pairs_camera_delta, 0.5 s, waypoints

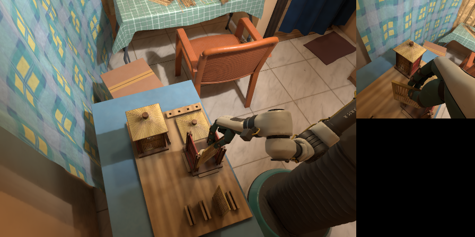R 121 80 793, -36 69 62, -60 -69 41, 1, tips 15 36 124, 24 53 125, 7 53 125, -10 41 58, -22 41 53. Base. Camera 1100, 1 -53 -85

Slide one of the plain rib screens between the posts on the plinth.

position x=+18 y=-39 z=+17 rotation rx=-0.1 ry=+9.8 rz=+15.0 grip=-1 thumb thumb_x=+1 thumb_y=+7 thumb_z=-2 index index_x=-1 index_y=-4 index_z=-2 middle middle_x=+0 middle_y=-3 middle_z=-1 ring ring_x=+0 ring_y=-1 ring_z=+1 little little_x=+0 little_y=+0 little_z=+0 | base forward=+0 left=+1 turn_left=-0.1
